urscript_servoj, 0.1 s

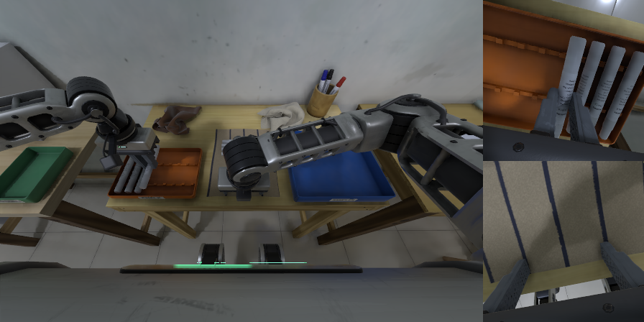R joints 71 16 -98 121 58 -92 107, 296 -5 17, 17 0 -99, -1 -100 0, 90. L joints 68 66 -79 122 -102 86 -125, 360 262 55, 0 0 -100, 1 100 0, 16. Torso joints 330. Base. Head 0 56. Camera 111 0 440, 56 0 -83, 0 -100 0
servoj([1.2418, 0.2821, -1.7044, 2.1180, 1.0192, -1.5997, 1.8684]) # right
rq_move(46) # right
servoj([1.1861, 1.1577, -1.3805, 2.1276, -1.7883, 1.5092, -2.1852]) # left
rq_move(219) # left
set_torso([0.330])
set_base([0.000, 0.000, 0.0000])
set_head([-0.0013, 0.9798])

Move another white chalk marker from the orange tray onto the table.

servoj([1.1999, 1.1339, -1.3634, 2.1166, -1.7726, 1.5367, -2.0638]) # left
rq_move(228) # left
set_base([0.000, 0.000, 0.0001])
set_head([-0.0033, 0.9777])
